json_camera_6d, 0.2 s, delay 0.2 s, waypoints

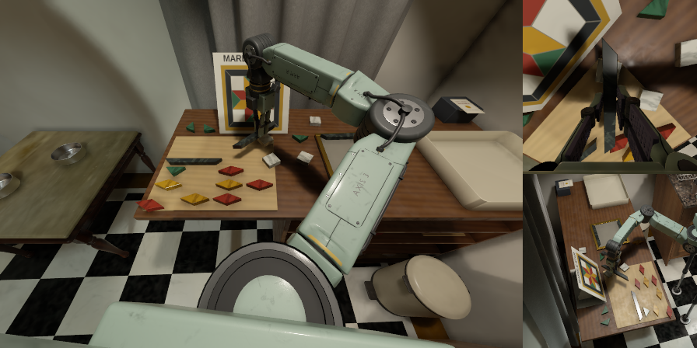R -4 -169 647, 0 61 79, 69 57 -44, 21. Base. Camera 1302, 0 -61 -79
{"arm": {"position": [-0.004, -0.169, 0.647], "rotation": [0.720, -0.548, 0.425, 0.694, 0.570, -0.440], "gripper": 0.021}, "base": [0.000, 0.000, 0.000]}

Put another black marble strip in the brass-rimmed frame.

{"arm": {"position": [0.094, -0.158, 0.638], "rotation": [0.478, -0.690, 0.543, 0.878, 0.379, -0.291], "gripper": 0.000}, "base": [0.000, 0.000, 0.000]}
